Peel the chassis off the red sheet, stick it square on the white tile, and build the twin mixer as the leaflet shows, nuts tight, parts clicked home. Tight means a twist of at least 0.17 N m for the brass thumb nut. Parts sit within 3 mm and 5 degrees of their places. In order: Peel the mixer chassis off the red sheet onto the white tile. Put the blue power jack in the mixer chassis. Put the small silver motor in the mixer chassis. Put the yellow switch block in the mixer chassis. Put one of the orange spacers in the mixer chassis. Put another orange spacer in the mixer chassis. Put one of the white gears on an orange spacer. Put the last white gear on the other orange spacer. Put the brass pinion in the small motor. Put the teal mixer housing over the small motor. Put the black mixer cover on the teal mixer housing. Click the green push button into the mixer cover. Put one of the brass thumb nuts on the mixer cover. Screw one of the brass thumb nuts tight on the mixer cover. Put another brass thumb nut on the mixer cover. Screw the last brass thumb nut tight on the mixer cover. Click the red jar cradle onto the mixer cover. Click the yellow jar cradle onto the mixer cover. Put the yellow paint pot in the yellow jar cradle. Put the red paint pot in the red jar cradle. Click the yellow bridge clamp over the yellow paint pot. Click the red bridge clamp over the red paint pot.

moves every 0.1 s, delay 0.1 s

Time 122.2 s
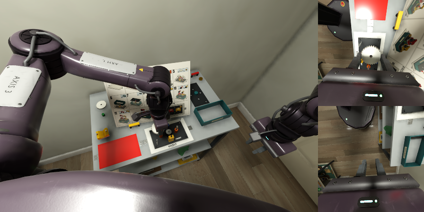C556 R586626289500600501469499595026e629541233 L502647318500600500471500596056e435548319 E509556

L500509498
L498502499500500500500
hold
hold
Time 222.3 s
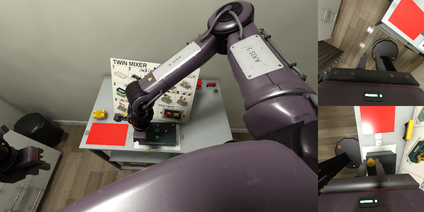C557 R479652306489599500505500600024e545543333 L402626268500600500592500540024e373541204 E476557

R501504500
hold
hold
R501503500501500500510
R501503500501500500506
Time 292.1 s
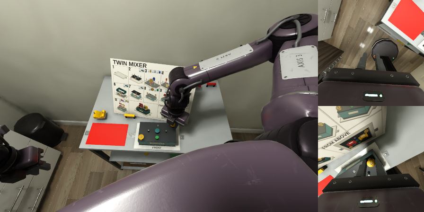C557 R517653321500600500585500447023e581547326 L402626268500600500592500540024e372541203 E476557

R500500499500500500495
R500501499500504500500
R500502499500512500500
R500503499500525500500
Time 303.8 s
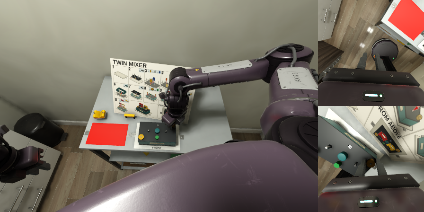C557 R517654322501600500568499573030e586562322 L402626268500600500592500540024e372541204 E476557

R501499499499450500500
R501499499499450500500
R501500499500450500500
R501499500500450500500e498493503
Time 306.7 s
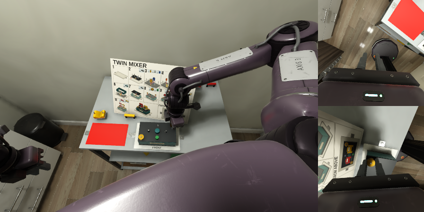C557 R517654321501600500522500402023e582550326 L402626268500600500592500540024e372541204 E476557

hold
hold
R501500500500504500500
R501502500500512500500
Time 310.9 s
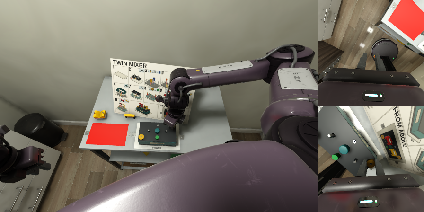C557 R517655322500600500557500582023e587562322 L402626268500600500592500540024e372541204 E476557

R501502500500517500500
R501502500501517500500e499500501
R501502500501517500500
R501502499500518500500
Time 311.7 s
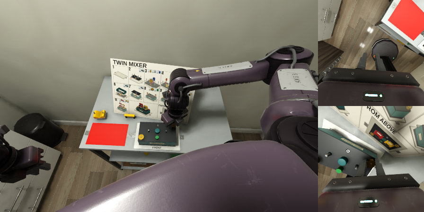C557 R517655322500600501586500552024e587563322 L402626268500600500592500540024e372541204 E476557

hold
hold
hold
R501501499
hold
hold
R501501499500500500510
R501501499500500500506
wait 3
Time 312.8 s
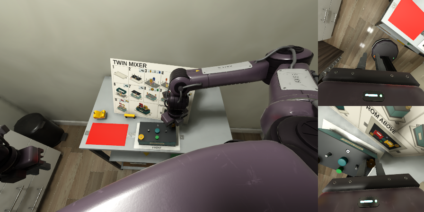C557 R517655322500600501586500551027e587563322 L402626268500600500592500540024e372541204 E476557

hold
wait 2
R501487499e499492502
R501472501500500500524e500479504
R501461510e499466505
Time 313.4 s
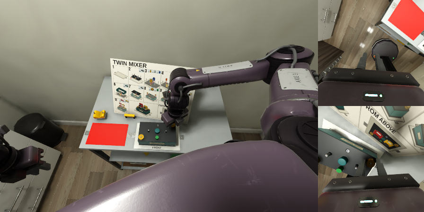C557 R517653321500600500586500551030e587562322 L402626268500600500592500540024e372541204 E476557

R502457519e500461504
R503456526e500462500
R503457530e497463499
R503458532e495462498
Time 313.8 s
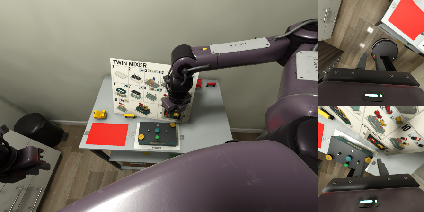C557 R518635329500600501586500551044e588546323 L402625268500600500592500540024e372541204 E476557

R504458532e495462496
R505457532e494463494
R505457532e491464494
R506459533e489467494
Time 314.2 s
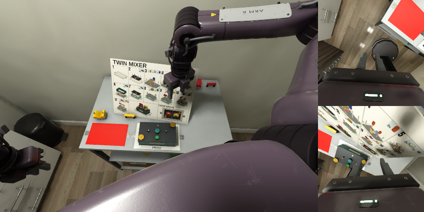C557 R519616344500600500586500551054e587529320 L402626268500600500592500540024e372541203 E476557

R507462535e486472495
R510474541e484483500
R514486547500501500500
R518496549501505499500
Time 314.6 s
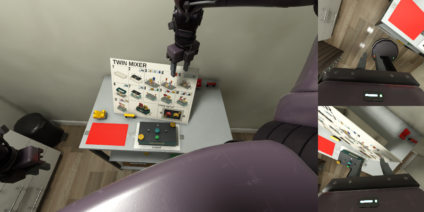C557 R523601360500600500586500551054e582517318 L402626268500600500592500540024e372541204 E476557

R521500548502510499500
R523507543503514500500
R525515538503516500500
R527526532503517500500
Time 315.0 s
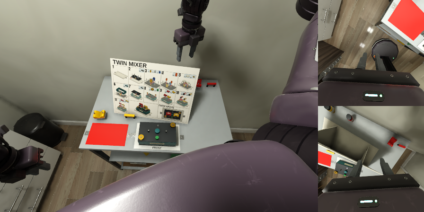C557 R531601381500600502592499539054e576519321 L402626268500600500592500540024e373541203 E476557

R527535527503517500500
R528540522503517500500
R530540519504516500500
R532539514504516501500
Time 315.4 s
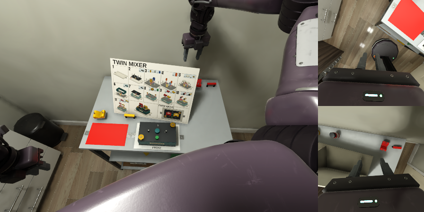C557 R543615394501600505599498515054e575528325 L402626268500600500592500540024e372541203 E476557

R533540510503516501500e509531503
R530543506503514501500e507535503
R524546502502511501500e503530502
R517544500502508500500e499524503
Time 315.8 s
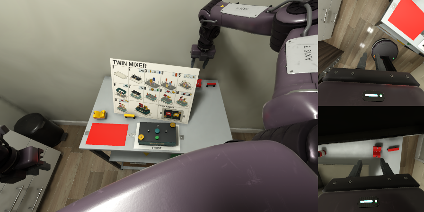C557 R557634400502600509600499491054e579541326 L402626268500600500592500540024e372541203 E476557

R512539499502505500500e496520503
R508529499501503500500
R506519498501502500500
R503509498
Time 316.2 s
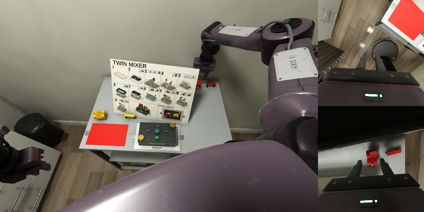C557 R563652400502599510598499482054e578550327 L402626268500600500592500540024e372541203 E476557

hold
hold
hold
hold
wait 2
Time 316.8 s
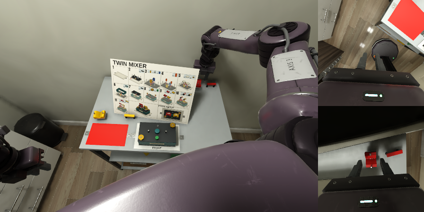C557 R563654400502599511598500481054e579551327 L402626268500600500592500540024e372541203 E476557

R500499498
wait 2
R499508497500501501500
R499518496
R499522497500501500500
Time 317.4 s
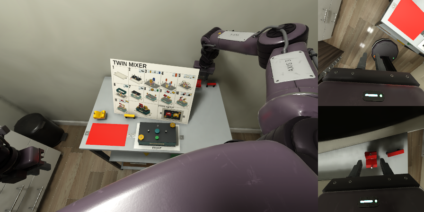C557 R563657399502599510598500480054e579552327 L402626268500600500592500540024e372541203 E476557

R499521498
R500517498
R501511498
R500505498
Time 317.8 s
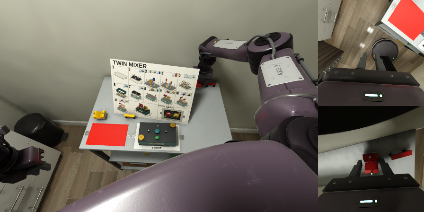C557 R563666399502599510598500480054e576558327 L402626268500600500592500540024e372541203 E476557

hold
hold
R500498499500500500460
R500498499500500500460
R500499499500500500460
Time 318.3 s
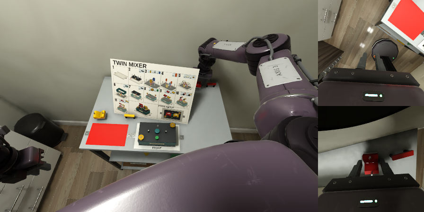C557 R563667399502599510598500480054e575559328 L402626268500600500592500540024e372541203 E476557

hold
hold
R500499498500500500460
hold
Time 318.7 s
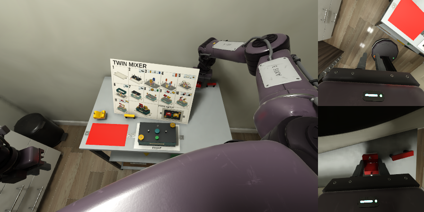C557 R563667399502599510598500480039e575559328 L402626268500600500592500540024e372541203 E476557

hold
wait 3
R500485498
R500472495500498500500
R501468483499492500500
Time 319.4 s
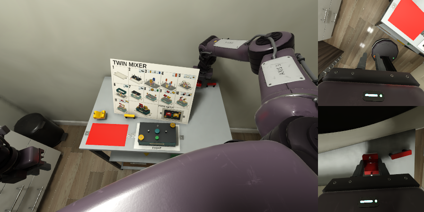C557 R563663399502599511598500480039e576558327 L402626268500600500592500540024e372541203 E476557

R501471470499487500500e531475487
R501477464499484500500
R500484461498482501500
R500487461498481501500e527498480
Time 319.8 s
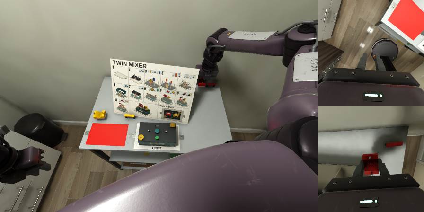C557 R563651386500600510600500501039e590547321 L402626268500600500592500540024e372541203 E476557

R500488462498482501500e526501479
R499489462499482501500
R498489461499482501500
R496488460499482500500
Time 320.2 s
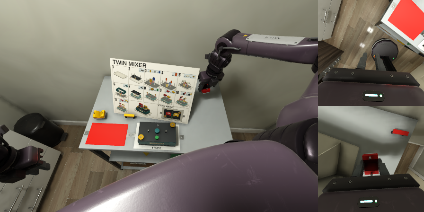C557 R562646370496600507596502529039e603546311 L402625268500600500592500540024e372541203 E476557

R493488460499482500500
R487488459499482500500
R482488459499482500500
R476489459498481499500
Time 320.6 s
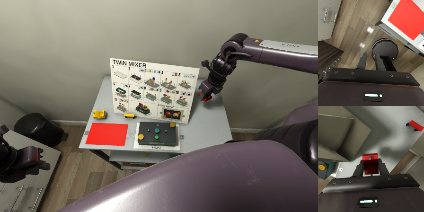C557 R558641352494600505584502554039e611547301 L402625268500600500592500540024e372541204 E476557

R470490461499481499500
R464491465499482500500
R459494469499482500500e483490522
R454496474500482500500e474487531
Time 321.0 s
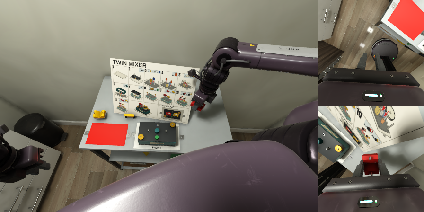C557 R544637337494600502565502576039e611547302 L402625268500600500592500540024e372541204 E476557

R452498478501483501500e468489533
R451499479500483502500e463490533
R451499479500483502500
R451499480501483501500
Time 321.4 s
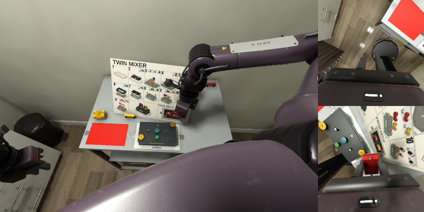C557 R522637327493600501542502591039e598542315 L402626268500600500592500540024e372541204 E476557

R450500480501484501500
R450501481501484502500e448496523
R452503481501485502500e447498518
R458508483501487502500e452503513
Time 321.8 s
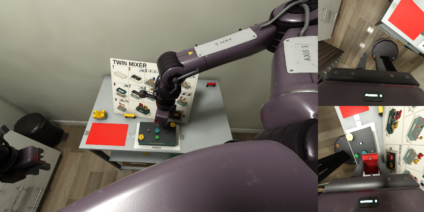C557 R500637319492600501518501598039e576540328 L402626268500600500592500540024e372541204 E476557

R466514486501489502500
R481517492501493501500
R494516497
R500510499
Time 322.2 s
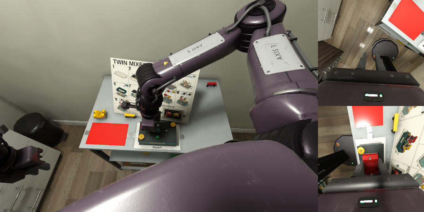C557 R488643314490600501505500600039e559542332 L402625268500600500592500540024e373541203 E476557

hold
R502499500
hold
hold
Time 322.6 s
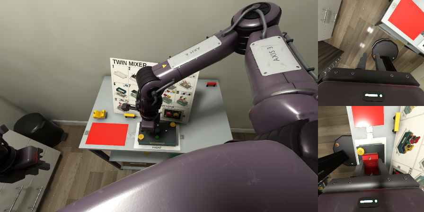C557 R487645314490600501505500600039e558544333 L402625268500600500592500540024e372541203 E476557

hold
R502499500
R503500501
R502500500
hold
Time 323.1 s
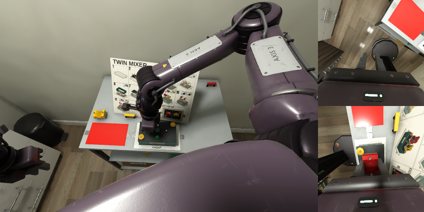C557 R488645314490600501505500600039e559544332 L402625268500600500592500540024e373541203 E476557

hold
hold
R502502499
R502504499
R502506500
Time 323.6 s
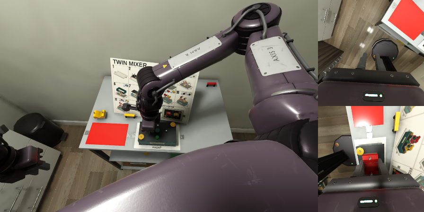C557 R488646314490600501505500600039e559544333 L402625268500600500592500540024e373541203 E476557

R501507500
R501504499
hold
hold
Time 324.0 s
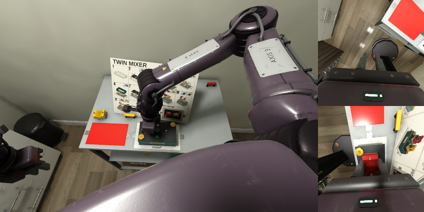C557 R488648314490600501505500600039e558545333 L402625268500600500592500540024e373541203 E476557

R501503500
R501506500
R501506500
R501504500
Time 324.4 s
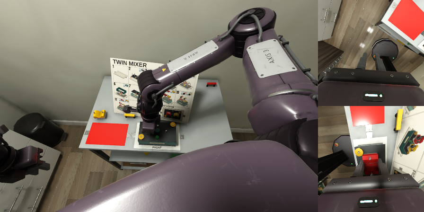C557 R488650314490600500505500600039e558546333 L402625268500600500592500540024e373541204 E476557

R501502500
hold
hold
R502505500
R502507500
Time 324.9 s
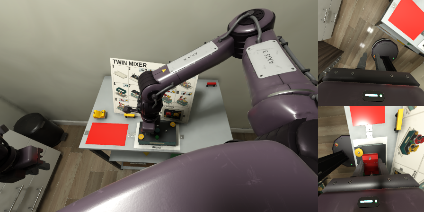C557 R488650315490599500505500600039e558547333 L402625268500600500592500540024e372541204 E476557

R502510500
R502512500500500500500
R502514500
hold
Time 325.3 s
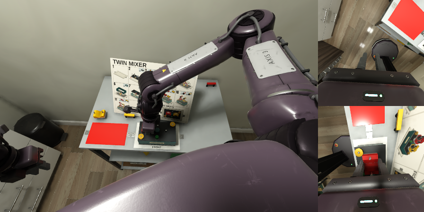C557 R487650315489599501505500600039e558547334 L402625269500600500592500540024e372541205 E476557

hold
R501507500
R501502500500500500511
R501501500
hold
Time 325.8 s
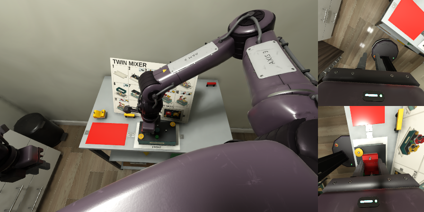C557 R488650315489599501505500600039e558547333 L402625269500600500592500540024e372541204 E476557

hold
hold
hold
hold
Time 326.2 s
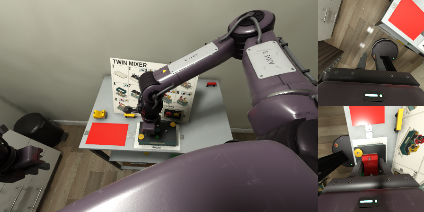C557 R488651314489599501505500600050e558548333 L402625268500600500592500540024e373541203 E476557

hold
hold
R502486499e499490500
R504472500e504481498
R514467503500500499500 Le500499503
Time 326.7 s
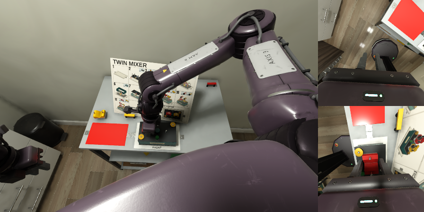C557 R488649314490599501505500600050e559546333 L402626268500600500592500540024e373541203 E476557

R527468506
R539474510500500498500
R549485512499500497500
R551488514500500497500
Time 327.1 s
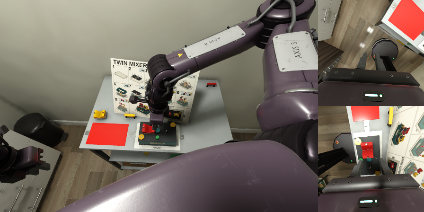C557 R499635317491600501505500600050e572538329 L402626268500600500592500540024e373541204 E476557

R551488514500500497500
R551488513500500497500
R550488512500500497500
R546489511500500497500e532503473
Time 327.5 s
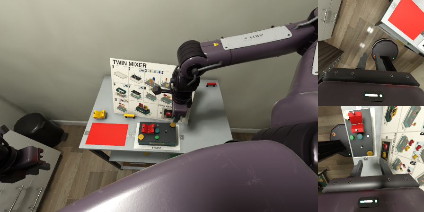C557 R521630323495600500505500600050e593538318 L402625268500600500592500540024e372541203 E476557

R540490509500500497500
R530493508500500497500
R520495505
R510497502
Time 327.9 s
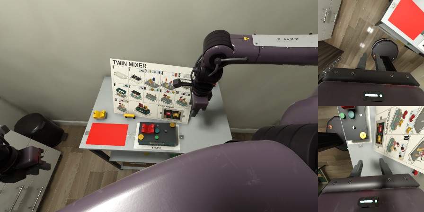C557 R538626328499600500505500600050e606541307 L402626268500600500592500540024e372541204 E476557

R503499500
hold
hold
hold
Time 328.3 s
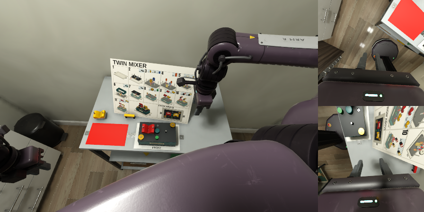C557 R540626328500600500505500600050e608542305 L402626268500600500592500540024e372541204 E476557

hold
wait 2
B500501498
B499503492
B499507484
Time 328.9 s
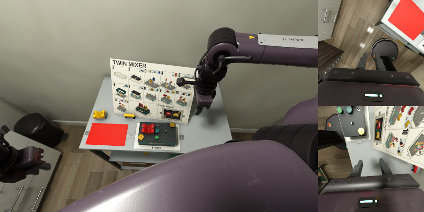C557 R540626328500600500505500600050e608542305 L402626268500600500592500540024e372541203 E476557

R499499498 B498512476
B498516468
B497519460
B497523453
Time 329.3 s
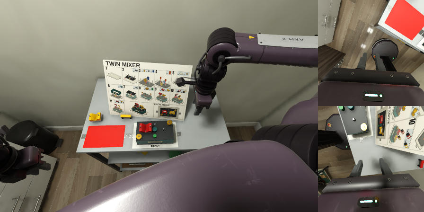C557 R540626328500600500505500600050e607542307 L402626268500600500592500540024e373541202 E476557

B497526447
B497528441
B497531435
B497533430
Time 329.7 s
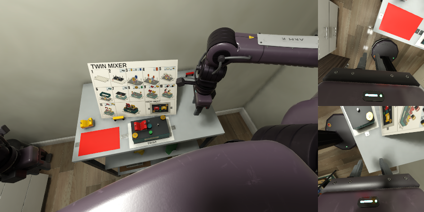C557 R540626328500600500505500600050e607542309 L402626268500600500592500540024e374541201 E476557

B497535427
B496537424
B496538421
B496539419
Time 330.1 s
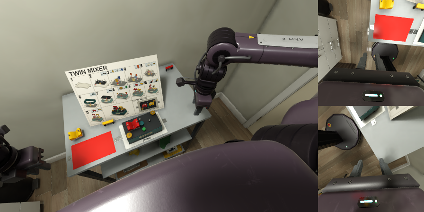C557 R540626328500600500505500600050e606542310 L402626268500600500592500540024e374541201 E476557

B497539419
B497539420
B497538421
B496537423
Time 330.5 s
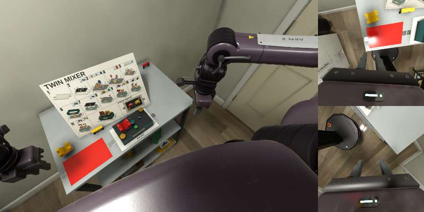C557 R540626329500600500505500600050e607542310 L402626268500600500592500540024e374541201 E476557

R501500499 B497535425
B497533429
B497532433
B496530439
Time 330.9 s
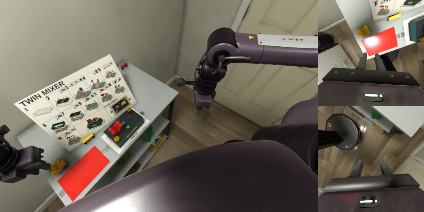C557 R540626328500600500505500600050e607542309 L402626268500600500592500540024e374541202 E476557

B497526445
B497523451
B497520458
B498517465
